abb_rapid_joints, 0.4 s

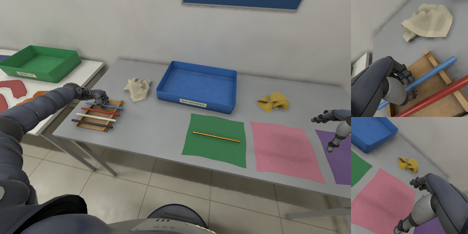R joints 89 94 -93 118 -111 55 -147, 462 -440 232, 0 0 -100, 100 -5 0, 96, tips 15 -12 123, 21 106 124, 4 106 125, -13 107 122, -28 104 102. L joints 53 58 -70 54 91 -33 -15, 615 525 29, -1 0 -100, -100 5 1, 17, tips 15 -30 124, 21 -61 126, 4 -62 126, -12 -64 121, -28 -64 109. Torso joints 795. Base. Head 10 52. Camera 124 13 649, 60 11 -79, 17 -98 0
T_ROB_R: MoveAbsJ [89.4,94.1,-92.8,117.8,-110.8,54.6,-147.0], vmax, fine, tool0;
T_ROB_R: g_MoveTo 96.0;
T_ROB_R: Set_thumb [15.0,-12.0,123.1];
T_ROB_R: Set_index [21.1,105.6,124.2];
T_ROB_R: Set_middle [4.0,106.3,125.3];
T_ROB_R: Set_ring [-12.5,106.7,121.6];
T_ROB_R: Set_little [-28.1,104.4,102.2];
T_ROB_L: MoveAbsJ [53.2,58.0,-69.9,53.9,91.0,-33.4,-14.9], vmax, fine, tool0;
T_ROB_L: g_MoveTo 17.0;
T_ROB_L: Set_thumb [15.1,-29.9,124.0];
T_ROB_L: Set_index [21.0,-61.5,125.6];
T_ROB_L: Set_middle [4.2,-62.2,125.5];
T_ROB_L: Set_ring [-12.3,-64.0,121.3];
T_ROB_L: Set_little [-28.0,-64.5,109.3];
Set_torso [794.9];
Set_base [0.0,0.0,0.0];
Set_head [10.0,52.1];

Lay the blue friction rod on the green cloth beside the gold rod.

T_ROB_L: g_MoveTo 0.0;
T_ROB_L: Set_thumb [15.2,-35.4,124.3];
T_ROB_L: Set_index [21.0,-52.4,125.8];
T_ROB_L: Set_middle [4.2,-53.3,125.6];
T_ROB_L: Set_ring [-12.3,-57.7,121.3];
T_ROB_L: Set_little [-27.1,-55.1,109.4];
Set_head [10.1,52.1];
